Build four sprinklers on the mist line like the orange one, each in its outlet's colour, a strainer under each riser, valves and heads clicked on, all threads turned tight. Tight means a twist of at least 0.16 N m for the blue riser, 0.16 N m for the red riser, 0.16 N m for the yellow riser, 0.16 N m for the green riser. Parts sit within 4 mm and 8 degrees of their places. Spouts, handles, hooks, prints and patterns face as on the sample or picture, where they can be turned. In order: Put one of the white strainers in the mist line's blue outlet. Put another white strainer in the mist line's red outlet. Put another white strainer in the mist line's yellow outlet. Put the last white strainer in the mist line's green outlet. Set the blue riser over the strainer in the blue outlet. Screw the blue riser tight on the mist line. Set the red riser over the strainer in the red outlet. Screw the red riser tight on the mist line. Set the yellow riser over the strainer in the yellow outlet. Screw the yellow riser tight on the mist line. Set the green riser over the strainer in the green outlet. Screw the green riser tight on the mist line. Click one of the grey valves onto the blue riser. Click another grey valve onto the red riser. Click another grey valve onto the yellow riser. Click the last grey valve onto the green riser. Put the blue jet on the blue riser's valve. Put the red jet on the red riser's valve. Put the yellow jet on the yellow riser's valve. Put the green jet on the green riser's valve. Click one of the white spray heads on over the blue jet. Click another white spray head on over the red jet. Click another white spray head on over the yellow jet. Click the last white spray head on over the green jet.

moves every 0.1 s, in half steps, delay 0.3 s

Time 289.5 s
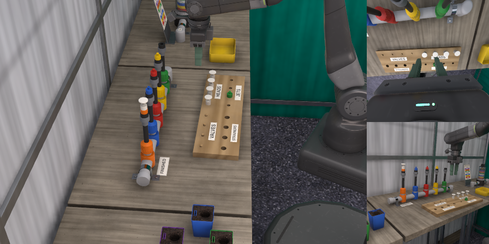C538 R511722611500600500510500600034e592630582

R570576512
R559562510
R542542508
R524522504
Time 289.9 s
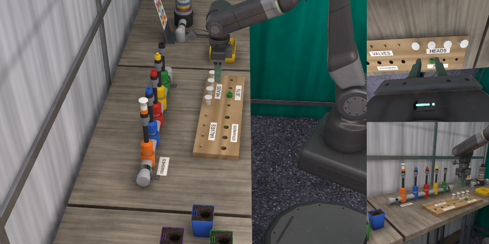C538 R527741614500600500510500600034e596628583

R508508501
hold
hold
hold
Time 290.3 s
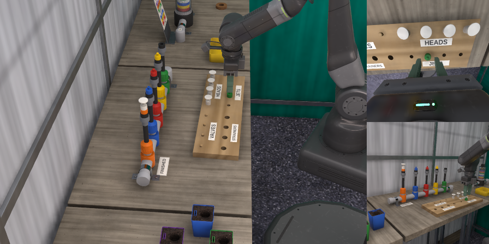C538 R536751616500600500510500600034e595628584

R503500500
R503502500
R502516499
R502530499
R500534500
R500528500
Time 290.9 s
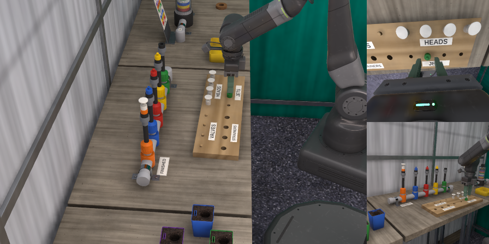C538 R536751616500600500510500600034e595629584

R502516499
hold
hold
R503498500500500500480
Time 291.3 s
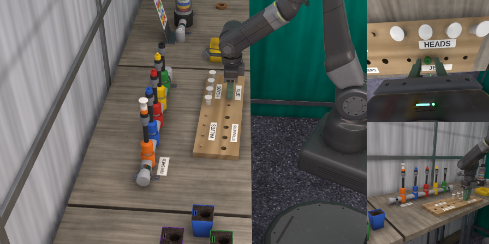C538 R536758616500600500510500600034e590630585

hold
hold
hold
hold
hold
